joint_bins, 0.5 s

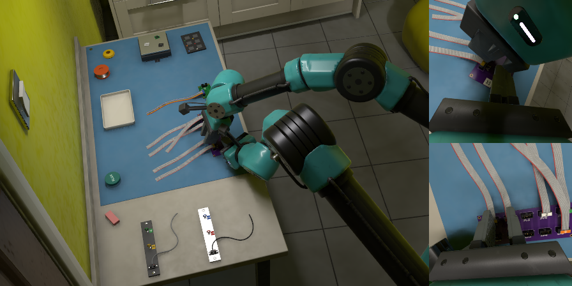R joints -19 68 60 -7 42 144, 811 35 44, 20 31 -93, 84 -54 0, 22. L joints -17 59 99 18 -38 157, 754 19 34, 86 -23 -45, -20 -97 12, 0. Camera 83 719 1247, 45 -44 -78, -76 -64 -8

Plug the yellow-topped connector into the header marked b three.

125 129 136 126 120 133 59 126 134 124 145 118 130 1
